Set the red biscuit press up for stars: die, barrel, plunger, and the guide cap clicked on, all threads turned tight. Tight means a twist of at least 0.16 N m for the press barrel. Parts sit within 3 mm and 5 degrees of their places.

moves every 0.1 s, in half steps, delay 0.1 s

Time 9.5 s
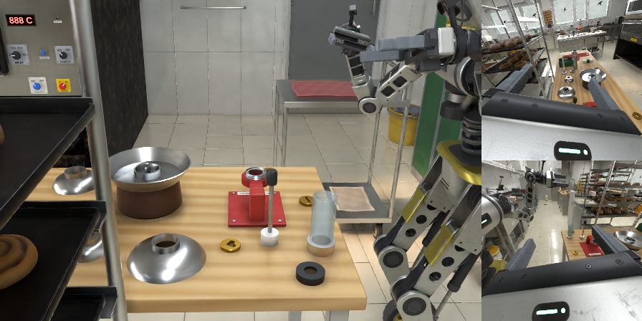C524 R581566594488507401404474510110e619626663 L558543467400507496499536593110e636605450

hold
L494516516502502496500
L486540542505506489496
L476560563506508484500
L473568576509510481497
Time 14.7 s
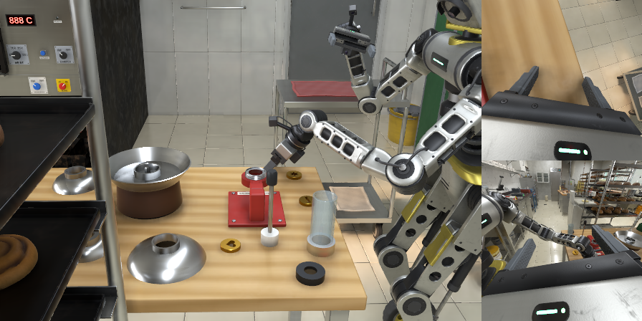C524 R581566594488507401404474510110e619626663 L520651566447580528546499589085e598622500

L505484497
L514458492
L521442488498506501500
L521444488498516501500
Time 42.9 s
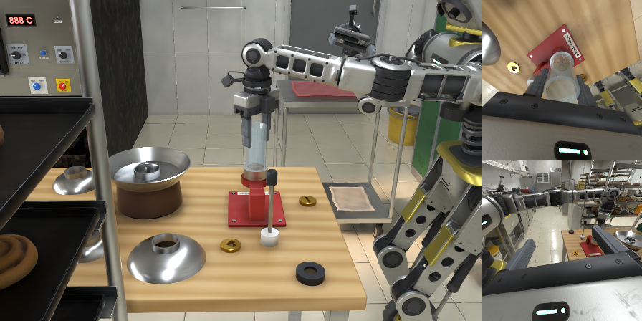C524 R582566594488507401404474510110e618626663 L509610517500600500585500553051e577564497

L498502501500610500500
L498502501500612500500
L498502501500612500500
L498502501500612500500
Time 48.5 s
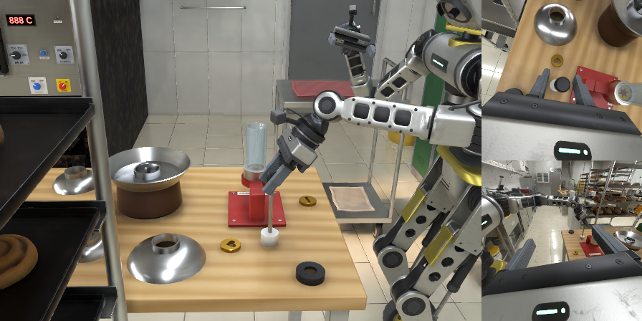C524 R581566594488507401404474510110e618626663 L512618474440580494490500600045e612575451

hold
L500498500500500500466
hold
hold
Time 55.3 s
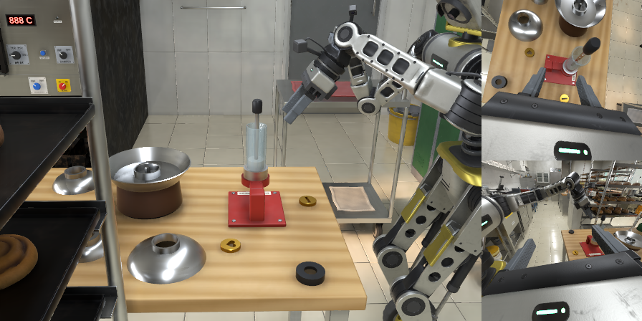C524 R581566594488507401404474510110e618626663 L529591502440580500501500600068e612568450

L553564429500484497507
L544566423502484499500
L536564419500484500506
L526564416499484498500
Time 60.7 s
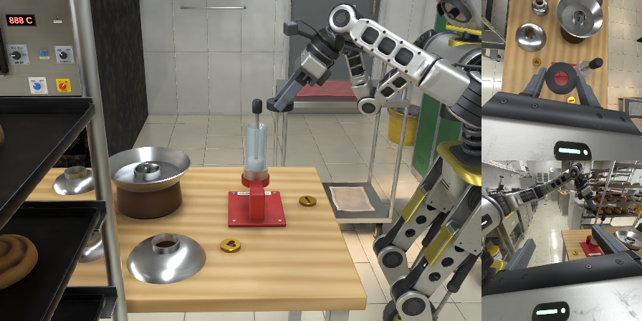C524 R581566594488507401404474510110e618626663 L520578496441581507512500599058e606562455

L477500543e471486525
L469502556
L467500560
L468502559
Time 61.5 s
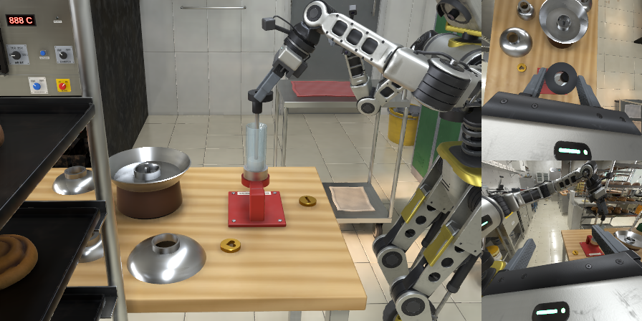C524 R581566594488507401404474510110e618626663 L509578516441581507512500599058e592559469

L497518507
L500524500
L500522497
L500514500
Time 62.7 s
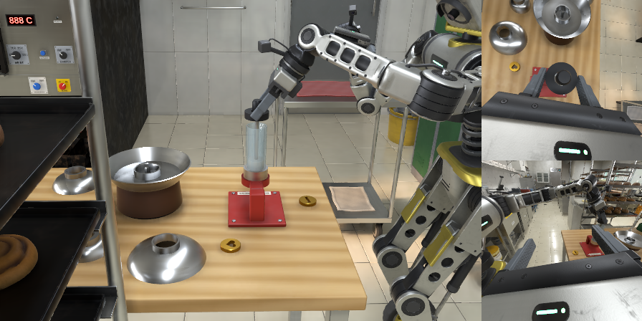C524 R581566594488507401404474510110e618626663 L508593517441581507512500599058e593565467

L500530500
L500514500
hold
L500500500
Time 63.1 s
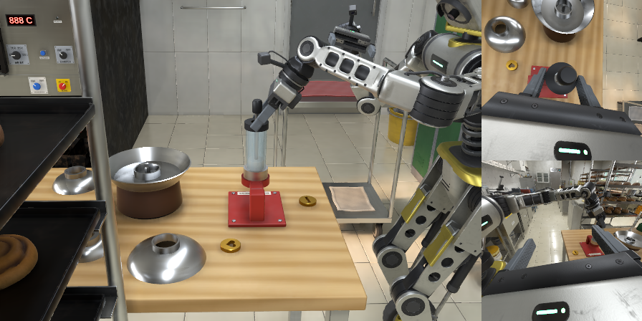C524 R581566594488507401404474510110e618626663 L508597518441581507512500599058e593567466

hold
L500502500
L500506500
L500512500
L500518500
L500524500
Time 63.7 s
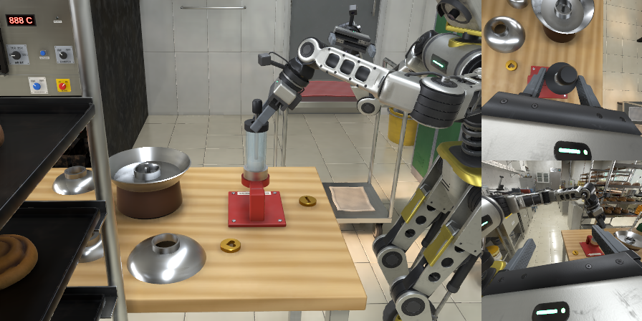C524 R582566594488507401404474510110e618626663 L508598518440580507512500599058e593568466

L500530500
L500534500
hold
hold
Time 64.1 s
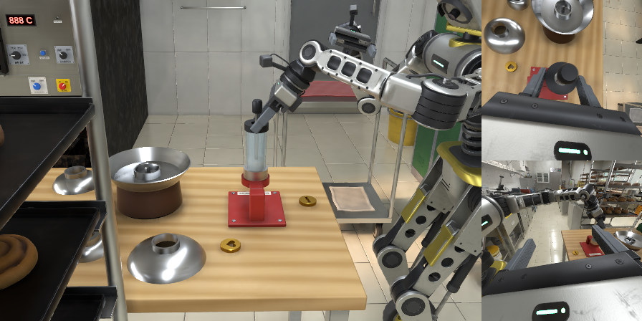C524 R582566594488507401404474510110e618626663 L508599518439579507512500599058e593568466

hold
L500516500
L500506500
L500500500
L500496500
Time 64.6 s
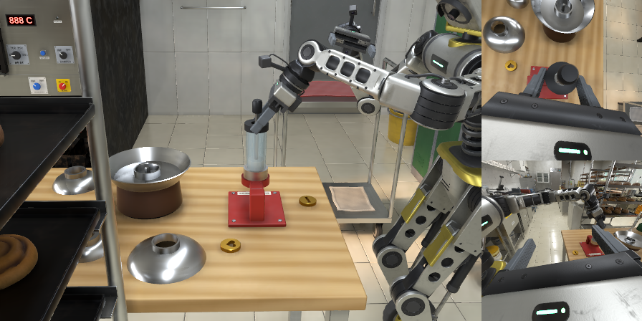C524 R581566594488507401404474510110e618626663 L508599518441580507512500599058e593568466

hold
hold
L500496500500500500522
hold
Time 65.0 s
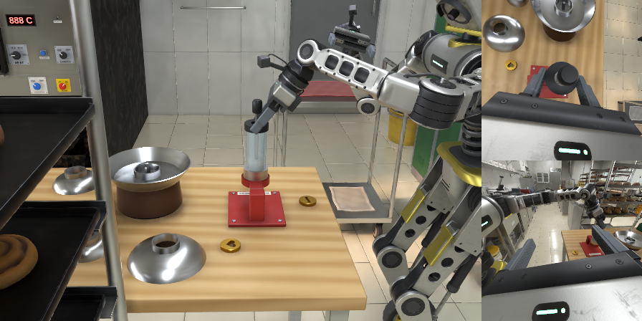C524 R581566594488507401404474510110e618626663 L508599518441581507512500599065e593568466

L500496500
hold
L509486499
L528460498
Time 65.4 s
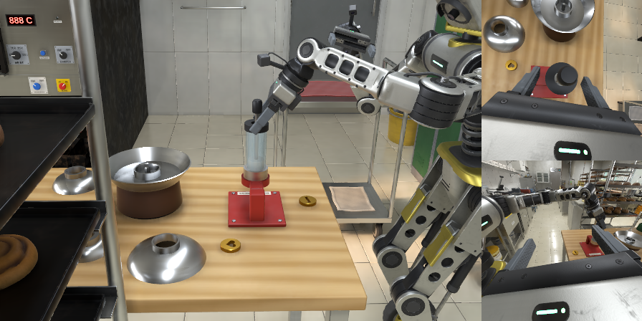C524 R581566594488507401404474510110e618626663 L509597518441581507512500599080e593567466

L543434494
L551420493e522462482
L553416492500502500508
L554418486499506498500
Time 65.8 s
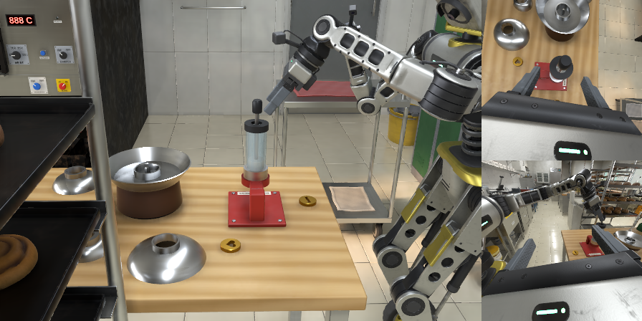C524 R581566594488507401404474510110e618626663 L519581516441580507513500599080e598560462

L552420480499512496521
L549420475499516496500
L543428474499516496509
L537442479499514496500
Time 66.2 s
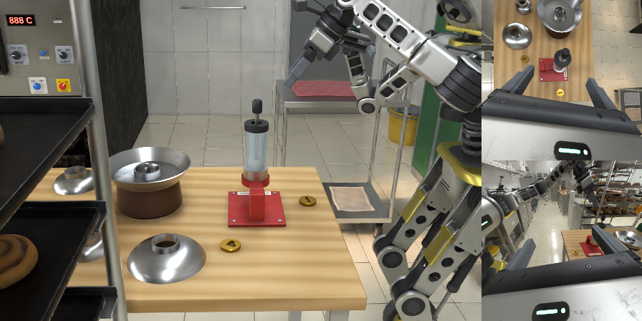C524 R581566594488507401404474510110e618626663 L529564511444582513523500597110e603555459

L525462487500510497500
L511482495
hold
hold
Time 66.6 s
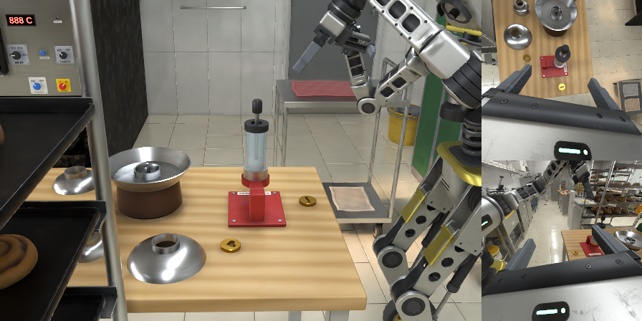C524 R581566594488507401404474510110e618626663 L533559509446582515527500596110e604554458

hold
hold
hold
hold
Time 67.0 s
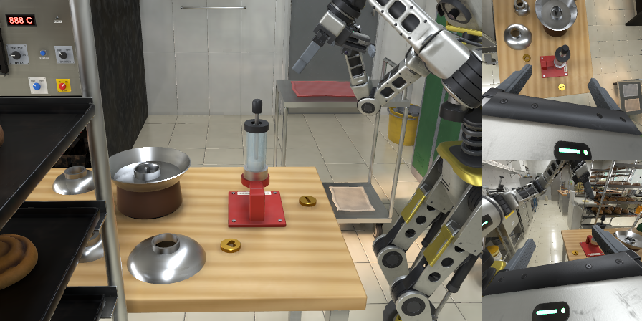C524 R581566594488507401404474510110e618626663 L533559510446582515527500596110e604554458

hold
hold
hold
hold
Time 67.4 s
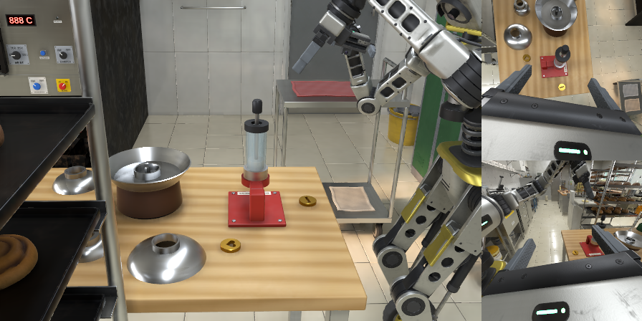C524 R581566594488507401404474510110e618626663 L533559510446583515527500596110e604554458

done
